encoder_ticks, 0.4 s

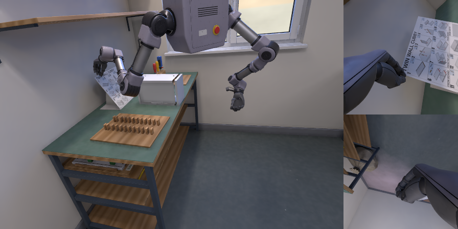R joints -52 24 105 70 -90 60, -83 -201 831, -41 90 12, -26 1 -97, 0, tips 15 41 124, 21 51 125, 5 50 125, -11 51 122, -29 53 109. L joints 10 28 115 10 -70 0, 553 430 1096, 29 31 -90, -96 11 -27, 0, tips 15 -41 124, 21 -51 125, 5 -50 125, -11 -51 122, -29 -52 110. Torso joints 559. Base. Camera -843 693 1417, 77 -44 -47, -54 -83 -11
1455,2321,3245,2845,1024,2735,0,15,41,124,21,51,125,5,50,125,-11,51,122,-29,53,109,2165,2364,3355,2161,1247,2046,0,15,-41,124,21,-51,125,5,-50,125,-11,-51,122,-29,-52,110,559,0,0,2048

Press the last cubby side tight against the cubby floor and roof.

1455,2322,3245,2845,1024,2735,0,15,43,123,21,49,125,5,49,125,-11,51,122,-29,53,109,2163,2366,3356,2163,1249,2048,0,15,-44,123,21,-48,125,5,-49,124,-12,-52,122,-29,-52,110,559,5,11,2005
